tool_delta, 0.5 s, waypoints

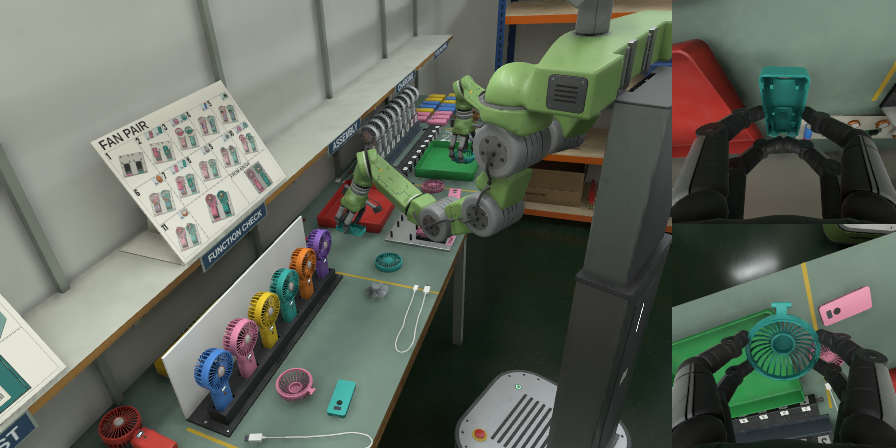R 403 794 1747, -1 100 0, -65 0 -76, 70, tips 19 -44 146, 18 42 146, -18 40 146, -18 -42 146. L -54 832 1382, -35 91 22, -54 0 -84, 36, tips 18 25 146, 18 -27 147, -18 -5 140, -18 5 140. Base. Camera 913, -5 51 86, 99 10 0

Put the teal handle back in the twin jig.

R500500500501500500485t499529494i501453485m501456484r501548484 L571396445501501500485t500475491i500536485m500511494r500489494 B500501500
